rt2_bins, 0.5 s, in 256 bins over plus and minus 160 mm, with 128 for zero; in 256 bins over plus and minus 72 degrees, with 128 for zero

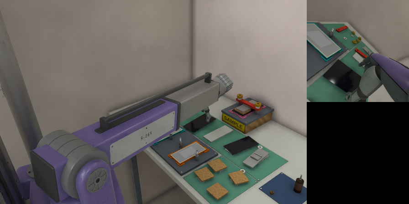R 624 457 48, 0 -1 -100, -34 94 -1, 53, tips 15 -2 122, 15 96 121, 7 36 87, -9 32 79, -18 32 71. Base. Camera 96 -514 766, 26 83 -50, 94 -34 -7

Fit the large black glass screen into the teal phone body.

0 128 128 113 129 129 129 108 128 128 128 128 128 128 128 128 128 128 128 128 128 128 128 128 128 128
